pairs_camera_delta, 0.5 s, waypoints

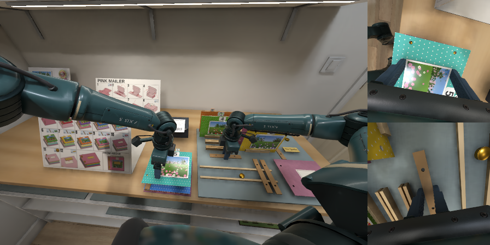R 205 159 600, 0 80 61, -6 60 -79, 20. L -92 165 494, -16 77 62, 9 -61 79, 94. Base. Camera 511, 0 -80 -61

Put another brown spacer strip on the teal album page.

R: grip=-19 | L: position x=+0 y=+9 z=+7 grip=-10 | base forward=+0 left=+0 turn_left=+0.0
